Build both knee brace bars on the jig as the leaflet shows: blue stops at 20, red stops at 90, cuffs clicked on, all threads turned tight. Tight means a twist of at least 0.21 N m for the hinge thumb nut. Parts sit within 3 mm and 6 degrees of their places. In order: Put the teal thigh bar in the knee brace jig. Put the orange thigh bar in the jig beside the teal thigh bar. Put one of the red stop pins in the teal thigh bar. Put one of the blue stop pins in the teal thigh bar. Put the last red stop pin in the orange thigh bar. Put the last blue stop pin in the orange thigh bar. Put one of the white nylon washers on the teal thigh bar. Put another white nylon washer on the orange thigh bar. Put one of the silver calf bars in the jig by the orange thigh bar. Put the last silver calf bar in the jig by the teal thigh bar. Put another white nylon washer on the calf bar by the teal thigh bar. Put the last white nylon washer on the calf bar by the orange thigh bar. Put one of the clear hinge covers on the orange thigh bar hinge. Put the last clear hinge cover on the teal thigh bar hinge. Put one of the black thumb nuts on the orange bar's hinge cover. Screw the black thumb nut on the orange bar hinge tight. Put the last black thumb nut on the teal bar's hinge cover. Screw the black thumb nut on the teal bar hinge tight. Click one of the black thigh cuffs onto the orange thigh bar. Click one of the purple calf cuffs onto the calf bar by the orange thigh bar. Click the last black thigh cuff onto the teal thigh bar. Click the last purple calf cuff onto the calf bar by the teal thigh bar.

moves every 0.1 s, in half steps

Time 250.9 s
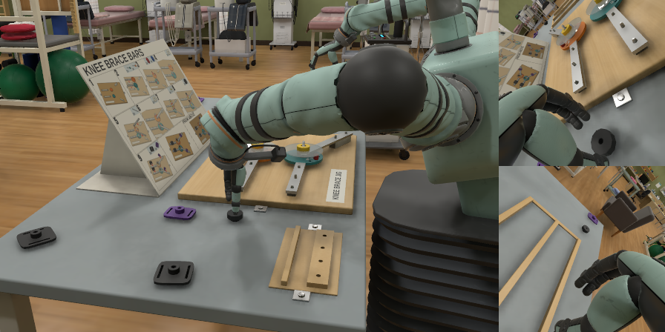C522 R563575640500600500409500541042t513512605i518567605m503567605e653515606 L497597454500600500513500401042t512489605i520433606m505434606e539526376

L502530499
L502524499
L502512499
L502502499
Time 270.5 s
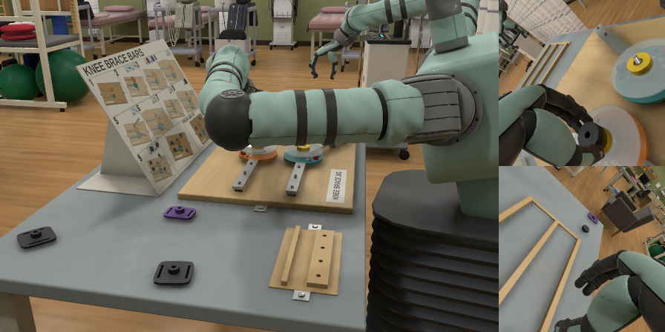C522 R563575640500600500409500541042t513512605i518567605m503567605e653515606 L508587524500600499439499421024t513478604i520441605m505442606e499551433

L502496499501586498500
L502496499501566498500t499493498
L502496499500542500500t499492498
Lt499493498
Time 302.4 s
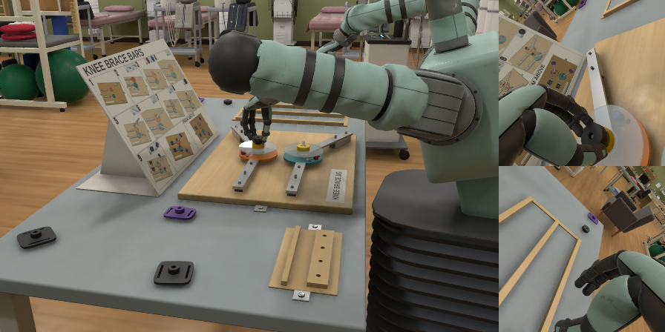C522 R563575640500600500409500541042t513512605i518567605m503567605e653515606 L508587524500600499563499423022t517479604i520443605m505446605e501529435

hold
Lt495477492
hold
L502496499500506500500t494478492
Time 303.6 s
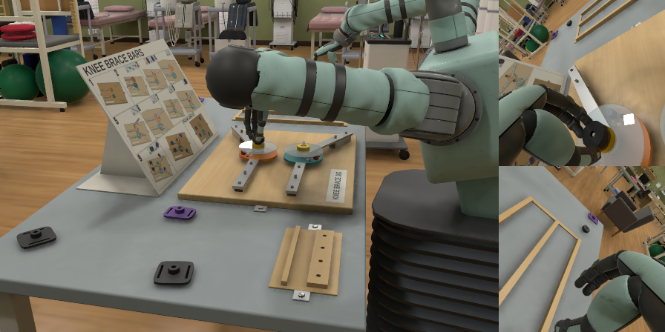C522 R563575640500600500409500541042t513512605i518567605m503567605e653515606 L508587524500600500539500408020t509477604i519442605m504447604e501533430

L502496499500500500500
Lt502482494
Lt506486496
Lt507486496
Lt505489497i499511497m500504498
Lt501496499i500504499m500501499
Lt499500500i500499500m500499500
Lt499501500m500498500
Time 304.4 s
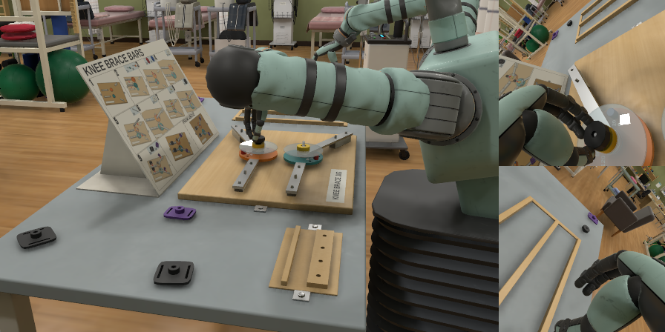C522 R563575640500600500409500541042t513512605i518567605m503567605e653515606 L508587524500600500539500408015t505474602i520443605m505449604e501533430

Lt500502500i499498500m500498500
Lt500502500i500498500m500498500
Lt502506500i500495500m500492500
Lt506510501i500494500m500489501
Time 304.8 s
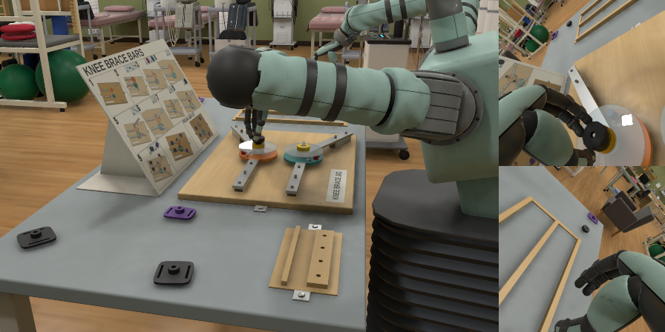C522 R563575640500600500409500541042t513512605i518567605m503567605e653515606 L508587524500600500538500408022t504477603i520439606m505445604e501533430

Lt507508502i500497500m501488501
Lm500495501
L501494496t504502501
L502474494
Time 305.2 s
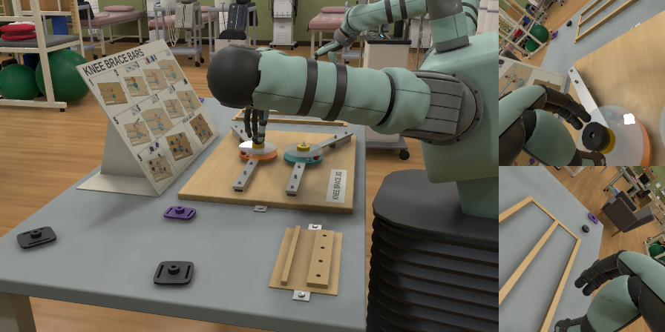C522 R563575640500600500409500541042t513512605i518567605m503567605e653515606 L508587524500600500539500408037t511485604i520436606m505435605e501533430

L499454489500498500500t502498500i500503500m500502500
L491452473500492500500t501495500i500502500
L480462451500486500500t501489498i500505499m500504499
L465478429500480500500t500498500i500502500m500501500
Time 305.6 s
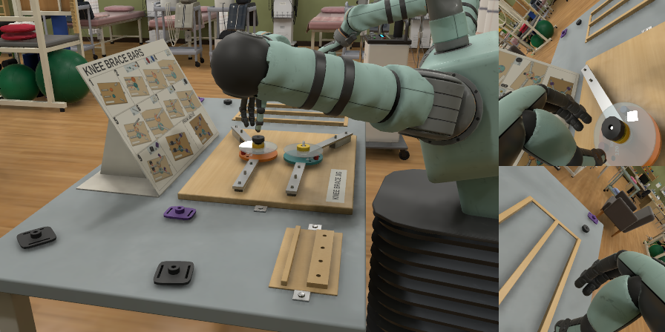C522 R563575640500600500409500541042t513512605i518567605m503567605e653515606 L506578518500600500544500410030t513481604i520439605m505437605e503527423

L457488414498474499500t500502500i500501500m500501500
L454492407498472499500i500499500
L453494405500472500500
L453494405500472500500
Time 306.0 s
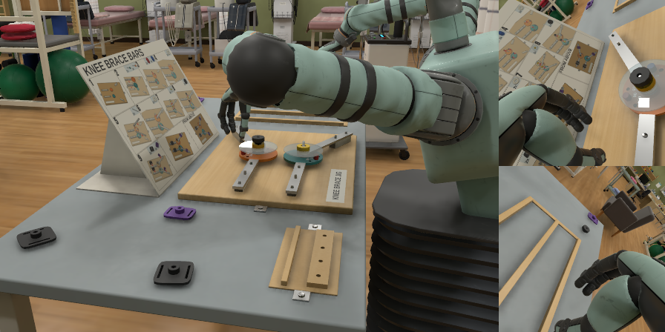C522 R563575640500600500409500541042t513512605i518567605m503567605e653515606 L495577498500600500561500421031t513482604i520439605m505438605e511526405

L453492405498472499500
L451492406498472499500
L451494406498472499500
L453494405498472501500
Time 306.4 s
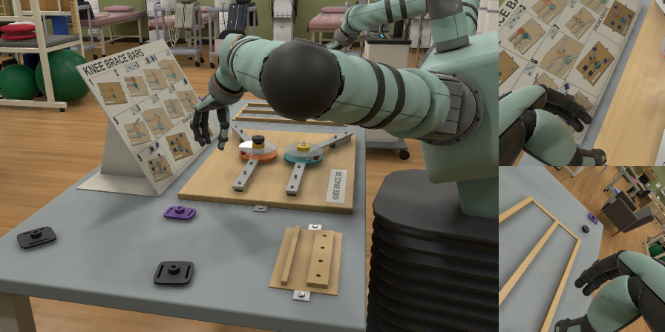C522 R563575640500600500409500541042t513512605i518567605m503567605e653515606 L486576480501600500575500434031t513482604i520439605m505438605e521526390

L455492405498472501500
L456492410500472500500
L457492414500474500500
L467494431498480501500
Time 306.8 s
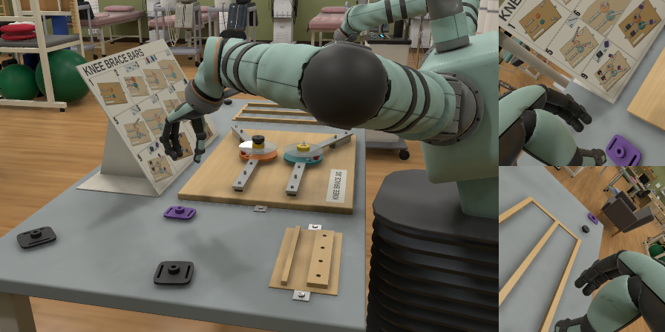C522 R563575640500600500409500541042t513512605i518567605m503567605e653515606 L474574457501600500589500454031t513482604i520439605m505438605e532526381

L478496453498486501500
L488496476
L498496493500498500500
hold
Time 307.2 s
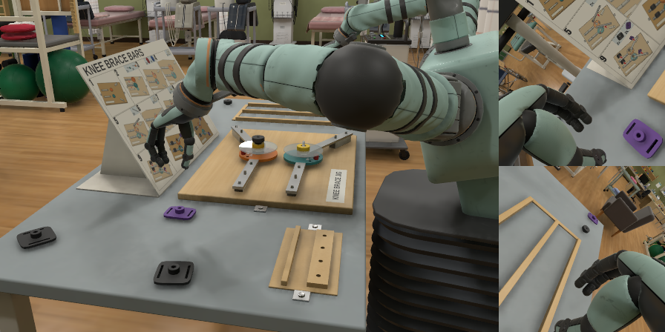C522 R563575640500600500409500541042t513512605i518567605m503567605e653515606 L471574450501600500591499459031t513482604i520439605m505438605e534526379

hold
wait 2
L503498503
hold
hold
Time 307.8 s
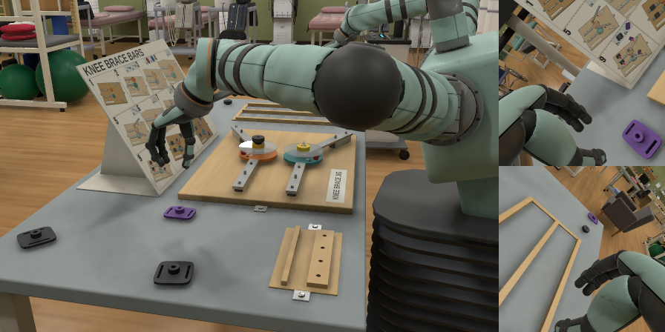C522 R563575640500600500409500541042t513512605i518567605m503567605e653515606 L471574451500600500591500459031t513482604i520439605m505438605e534526379

hold
B500498503
B499492512
L502496501 B498484525
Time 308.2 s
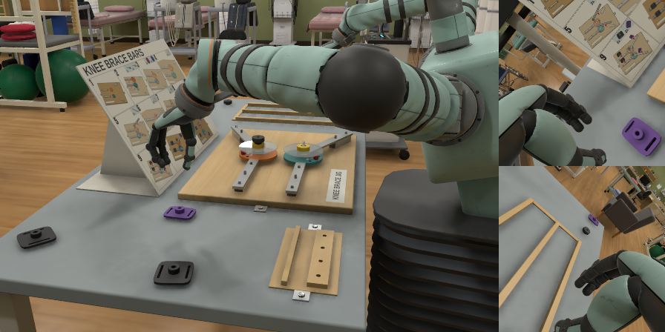C522 R561575639500600500408500539042t513512605i518567605m503567605e651515608 L472575449501600500592499461031t513482604i520439605m505438605e536526379

B497477537
B497470548
B497463557
B497458565
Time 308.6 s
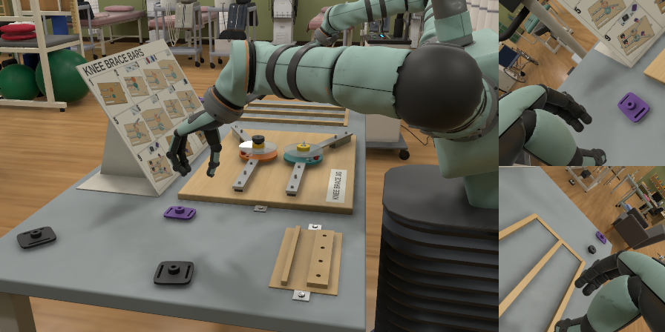C522 R545575640500600500403500526042t513512605i518567605m503567605e639515622 L485574439500600500597500474031t513482604i520439605m505438605e558526379

B497455570
B496454573
B496454573
B497455571
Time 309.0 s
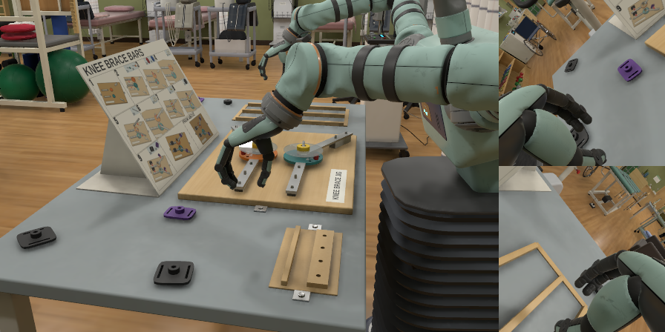C522 R521575637500600500400500504042t513512605i518567605m503567605e616515639 L506574427500600500600500497031t513482604i520439605m505438605e591526384

B497458566
B497462559
B497468550
B497475540
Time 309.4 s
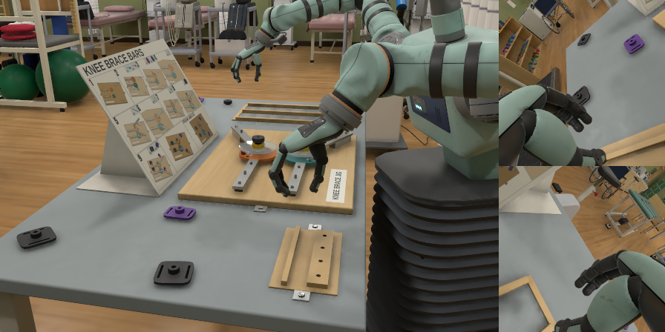C522 R501575630500600500401500485042t513512605i518567605m503567605e594515650 L525574422500600500599500515031t513482604i520439605m505438605e617526395

B498483528
B499491515
hold
hold
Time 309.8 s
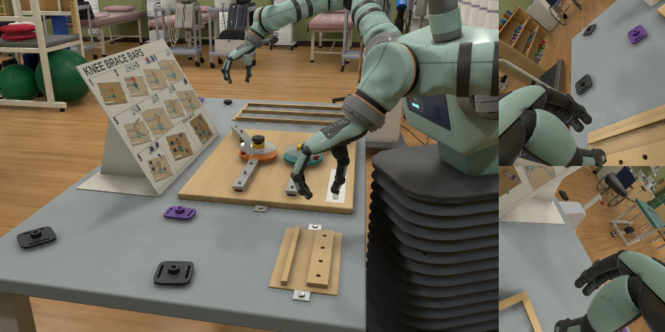C522 R495575627500600500402500480042t513512605i518567605m503567605e587515652 L531574420500600500598500521031t513482604i520439605m505438605e624526398

hold
hold
hold
Rt500499500i500501500
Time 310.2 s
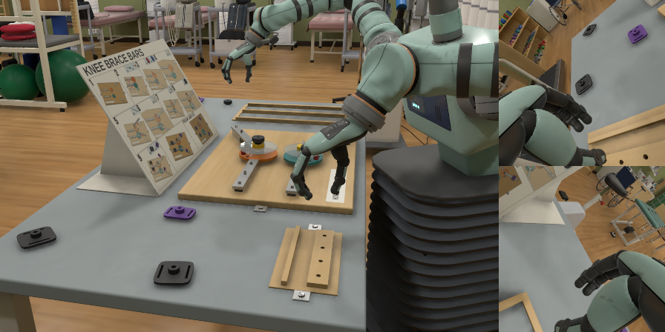C522 R496575627500600500402500480042t513512605i518567605m503567605e587515652 L531574420500600500598500520031t513482604i520439605m505438605e624526398

Rt500495501i500507501m500504501
Rt500487501i501515501m501511502
Rt500481499i502517500m502518501
Rt500482498i502515498m502519499
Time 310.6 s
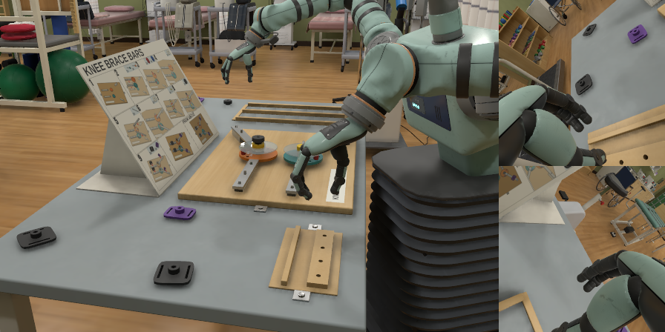C522 R496575627500600500402500480065t512501606i519581607m504577607e588515652 L531574420500600500598500520031t513482604i520439605m505438605e624526398

Ri501509498
hold
hold
hold
hold
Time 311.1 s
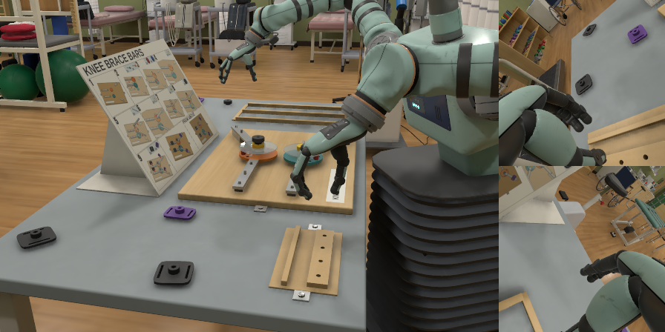C522 R496575627500600500402500480081t512490603i520588605m505589605e588515652 L531574420500600500598500520031t513482604i520439605m505438605e624526398

R496500524500508500500t500507501i500498500m500498500
R489502549500516500500t500512501i500492500m500492500
R483504570500522500500t500516501i500488500m500488500
R477504587500526500500t500513500m500488500
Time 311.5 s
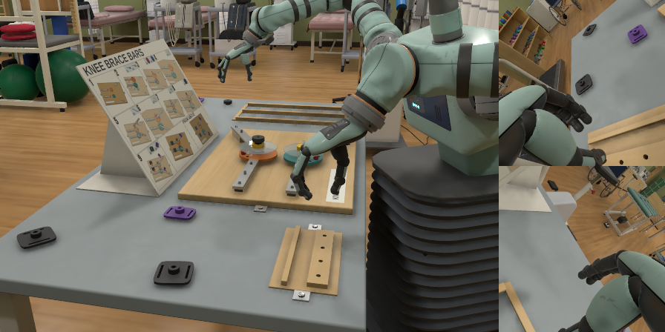C522 R493576636501600500400501491069t513500604i519580606m505583605e587516652 L531574420500600500598500520031t513482604i520439605m505438605e624526398

R475506595499528502500t500512500i501491499m500488500
R477508595501530502500t500507500m500488500
R479512587502528501500t500505500i500494500m500495500
R482522576502524501500i500495500m500495500
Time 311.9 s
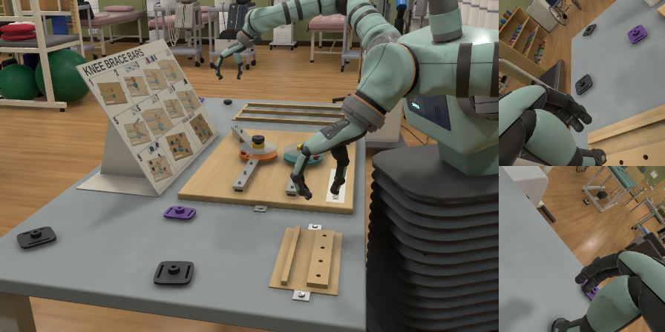C522 R487579657500600499401501512047t513511604i520571605m505569605e582520653 L531574420500600500598500520031t513482604i520439605m505438605e624526398

R487542557502518501500t500504500i500498501m500500499
R493560535502512501500t500508499i500497500m500498499
R498558516t501500500i500499500m500499500
R501542504t500503500i500496500m500497501
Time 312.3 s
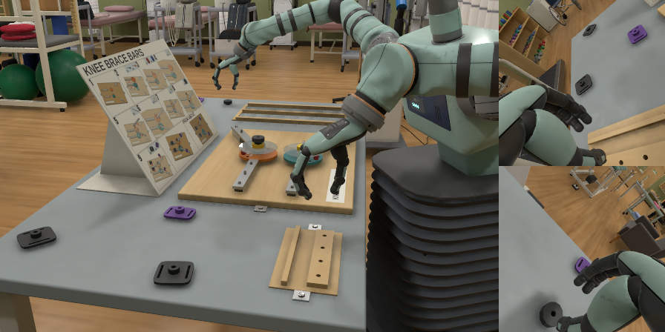C522 R484591665501600499402501521039t513516604i520567605m505568604e578526654 L531574420501600500598499520031t513482604i520439605m505438605e624526398

R504520499t500496501i500499500m500499501
R502504499t500497500
Ri500501500
hold
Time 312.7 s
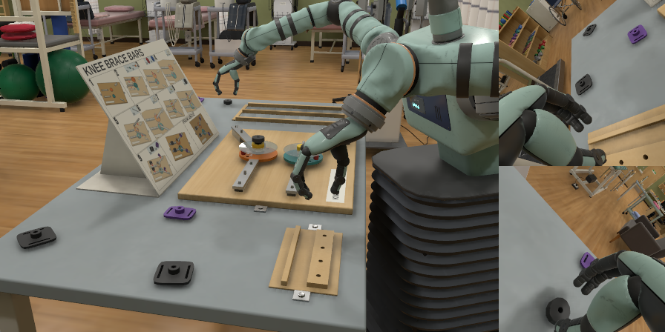C522 R485594665500600500402500521042t513512604i520566605m505567605e577527654 L531574420500600500598500520031t513482604i520439605m505438605e624526398

R502496499
hold
R504504501
R504522501501500502500
R504532501
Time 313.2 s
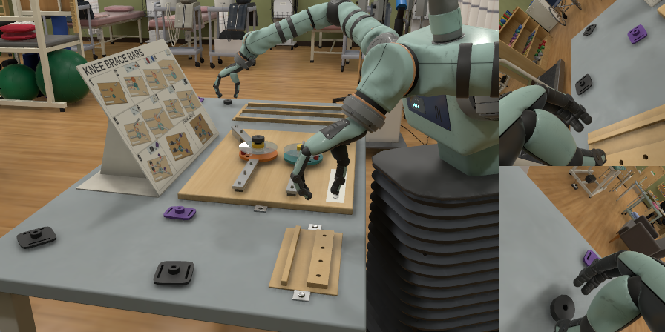C522 R485597665499600500402499521042t513512604i520566605m505567605e577527654 L531574420500600500598500520031t513482604i520439605m505438605e624526398

R502530501
R502518501
R504506499
hold
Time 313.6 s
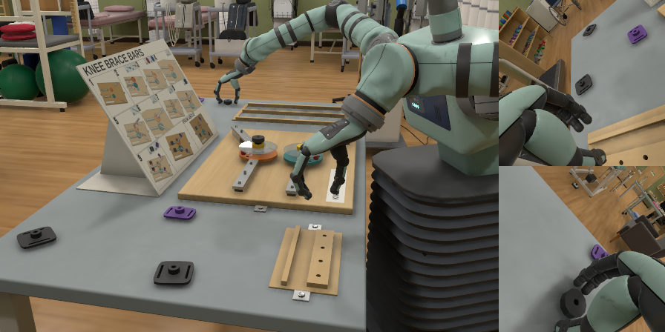C522 R485602666499600500402499521042t513512604i520566605m505567605e576529655 L531574420501600500598500520031t513482604i520439605m505438605e624526398

hold
Rt500505500i500495500m500495500
R500496500
Rt500505500i500495500m500495500
Rt500504500i500495500m500495500
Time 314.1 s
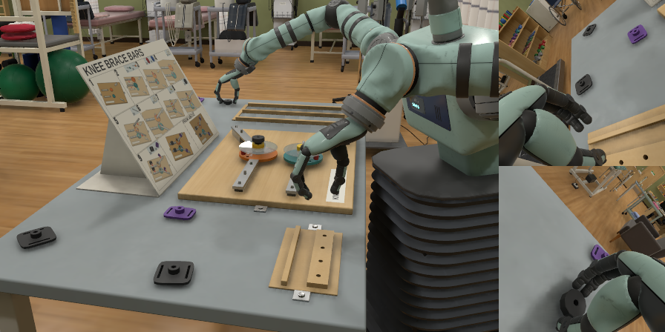C522 R485601666499600500402499521034t513516604i520562605m505562605e576529655 L531574420501600500598500520031t513482604i520439605m505438605e624526398

Rt500504500i500495500m500495500
Ri500495500m500495500
Rt500504500i500495500m500495500
Rt500499500i500499500m500495500
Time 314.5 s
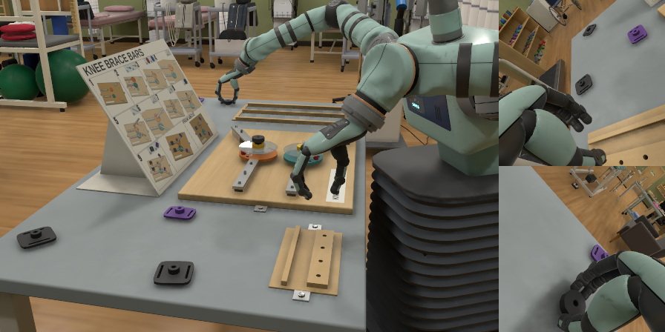C522 R485601666499600500402499521026t513519604i520557606m505557606e576529655 L531574420500600500598500520031t513482604i520439605m505438605e624526398

Rt500502499i500498499m500499499
Rt500509498i499496499m500497498
Rt501516496i499493498m500495497
Rt501512498i499495499m500496499
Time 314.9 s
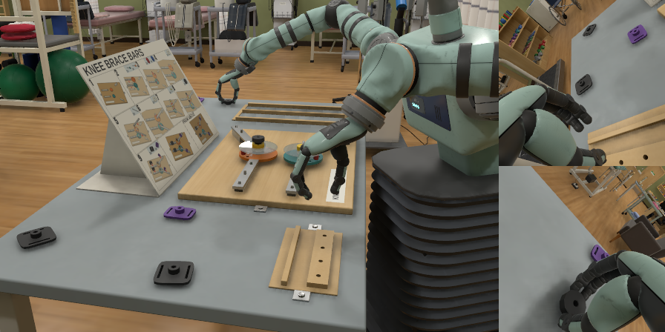C522 R485601666499600500402499521024t513520604i520556605m505556605e576529655 L531574420501600500598500520031t513482604i520439605m505438605e624526398

R502484499i499494499m500495499
R502460499
R506434493500498500500t501511498i499493498
R509412482500494500500
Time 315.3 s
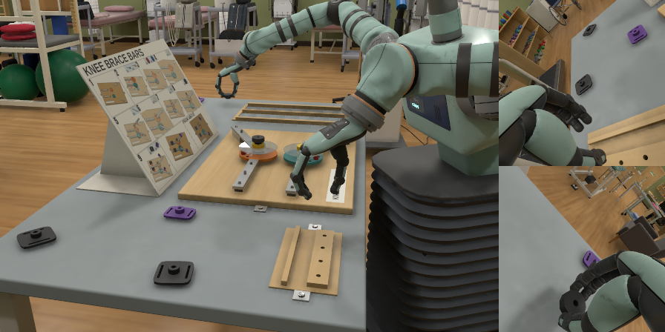C522 R485594665499600500402499521024t513520604i520556606m505556605e578526654 L531574420501600500598499520031t513482604i520439605m505438605e624526398

R514414462500488500500t501512497m500495498
R523434444501480498500t501514496i499493498m500494497
R528458427500472500500t501516496m500493497
R530482411500466500500i499492498
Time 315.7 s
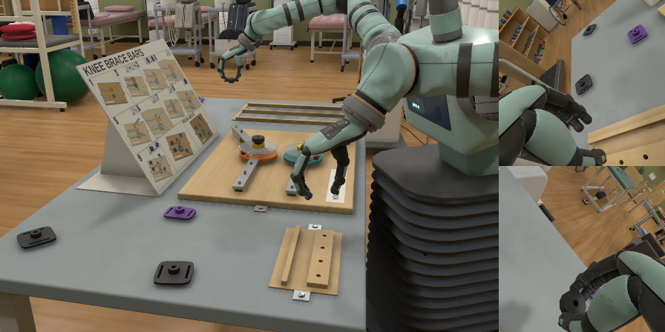C522 R489580653499600501400499506023t513520604i520556605m505555605e584517652 L531574420501600500598500520031t513482604i520439605m505438605e624526398

R533494401498462499500
R535498402498462499500e514498502
R537500400499462498500
R535500400499462498500
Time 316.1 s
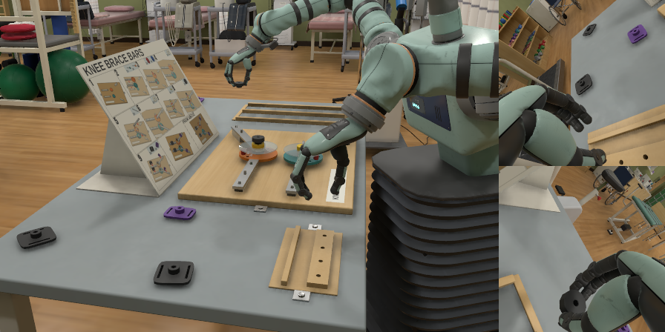C522 R497579631499600501402500478023t513520604i521556605m505555605e588515652 L531574420501600500598499520031t513482604i520439605m505438605e624526398

R535498400498462499500
R535498402498462499500
R535498402498462499500
R535500400498462499500
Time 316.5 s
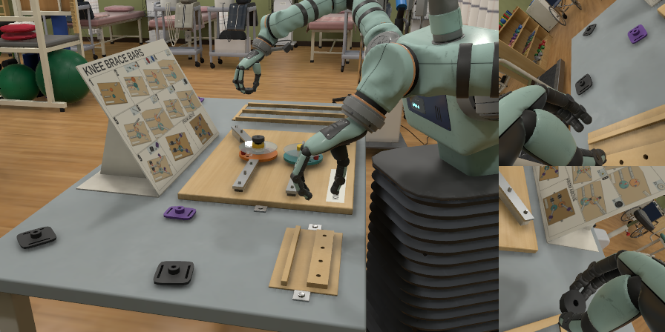C522 R504579610499600501413500451023t513520604i521556605m505555605e588516652 L531574420501600500598500520031t513482604i520439605m505438605e624526398

R535500400498462499500
R535498400498462499500
R535498400498462499500
R535500400498462499500
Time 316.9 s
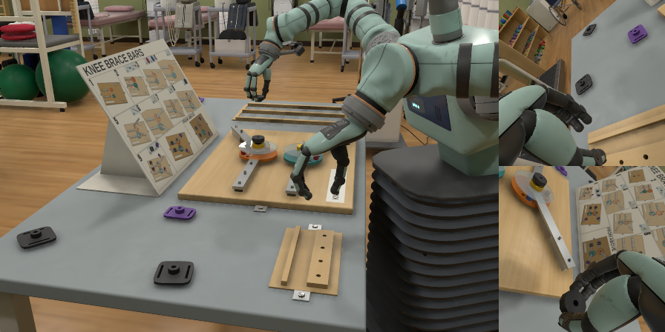C522 R511580587499600501430500428023t513520604i521556605m505555605e580521653 L531574420501600500598500520031t513482604i520439605m505438605e624526398

R535500402498462499500
R535498402498462499500
R535498402498464499500e412562474
R535498402500464500500e407558463
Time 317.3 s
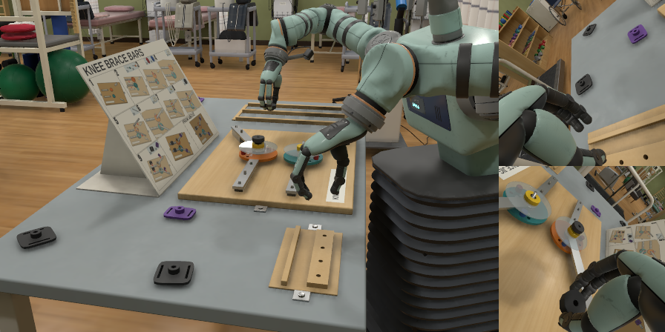C522 R519580565499600500453500412023t513520604i521556605m505555605e564534651 L531574420501600500598500520031t513482604i520439605m505438605e624526398

R535498402500462500500
R535498402498462499500
R535498402498464499500
R534498404498464499500
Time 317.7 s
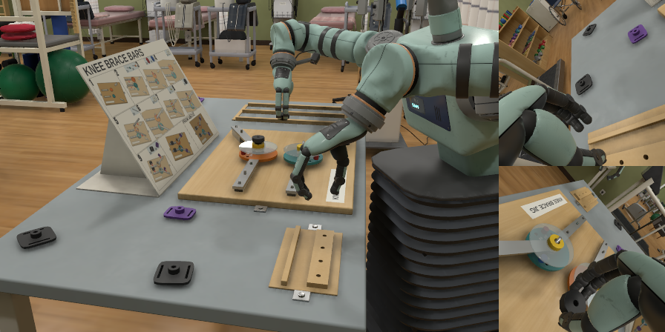C522 R526580543499600501480501402023t513520604i521556605m505555605e543545637 L531574420501600500598500520031t513482604i520439605m505438605e624526398

R534498405498464499500
R533498407500466500500
R529498421500470500500
R524498442498478499500
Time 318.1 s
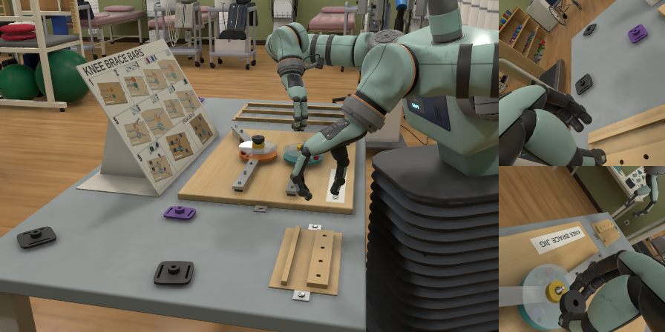C522 R533581523500600501507502400023t513520604i521556605m505555605e530550617 L531574420501600500598499520031t513482604i520439605m505438605e624526398

R515498467498486499500
R507496489
R502496501
R501496502498500501500
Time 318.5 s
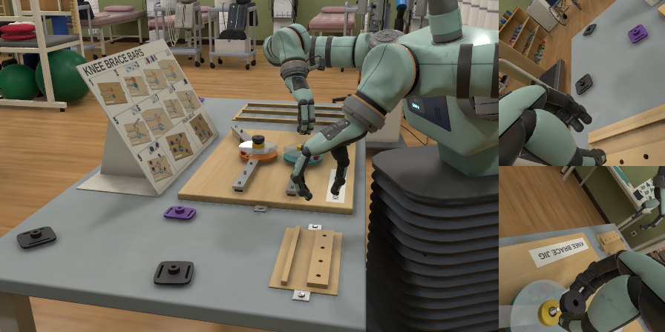C522 R535581518500600501513501401023t513520604i521556605m505555605e527551612 L531574420500600500598500520031t513482604i520439605m505438605e624526398

hold
R499498502
R501506502
R503520503
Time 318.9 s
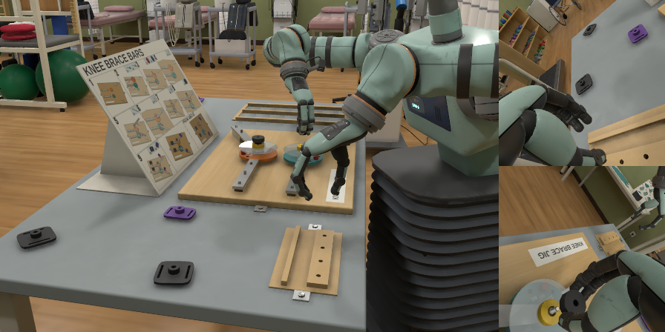C522 R535581518499600500513500401023t513520604i521556605m505555605e528552612 L531574420500600500598500520031t513482604i520439605m505438605e624526398

R505526503
R503526503
R501518502
hold
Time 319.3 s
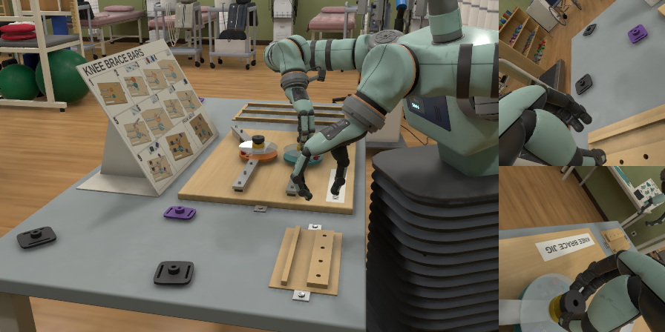C522 R535587518500600500513500401023t513520604i521556605m505555605e528555613 L531574420500600500598500520031t513482604i520439605m505438605e624526398

hold
R501498502500522500500t502515496m500494498
R501498502500548500500t501513497i498493498m500495499
R501498502500572500500t502512497i499494498m500496499
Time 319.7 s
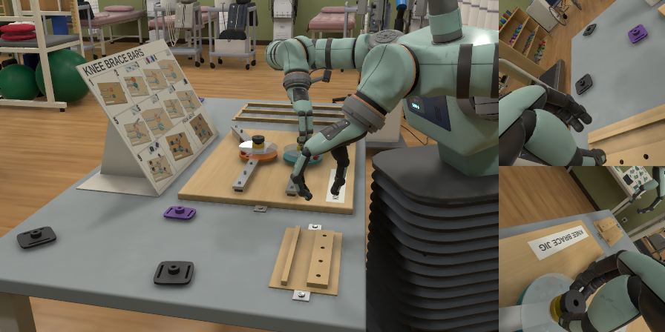C522 R535587518500600501495501400023t513520604i520556605m505556605e528553614 L531574420500600500598500520031t513482604i520439605m505438605e624526398

R503500503500592500500t502511498e493472481
R503498503500600500500t502510498
R502498501500602500500t502510498
R502498501500602500500t502511497m500494498
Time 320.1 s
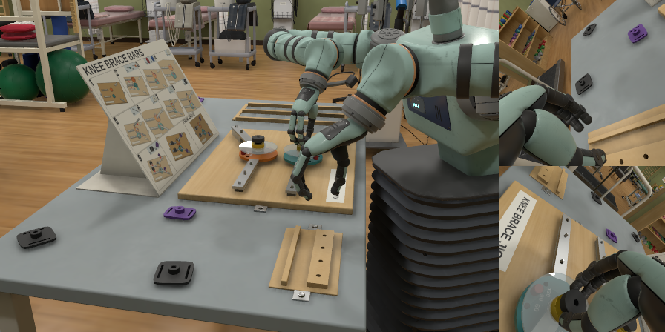C522 R535587518501600500429501430023t513520604i521556605m506556605e525544605 L531574420501600500598499520031t513482604i520439605m505438605e624526398

R504498501499598502500t502509498i499495499m500496499
R502498501501580502500t501503500i500499500m500499500
R501496502502554501500t500499500i500501500m500501500
R501498502502510501500i500502500m500502500
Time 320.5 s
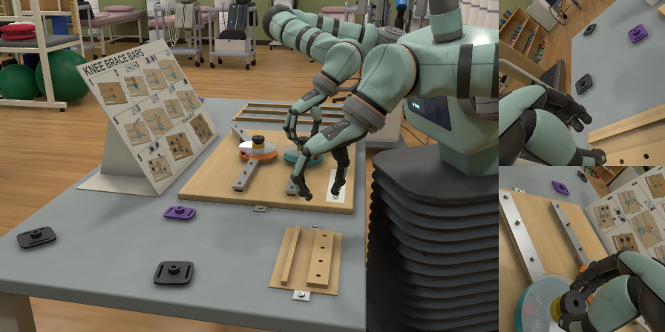C522 R535587518500600500402500482025t512519605i521557605m506557605e525528588 L531574419500600500598500520031t513482604i520439605m505438605e624526398

R501498502502468501500t500499500i500502500m500502500
R503498503500436500500t500498500i500503500m500503500
R503498503500416500500t500497500i500503500m500503500e500594585
R501498502500408500500t500498500
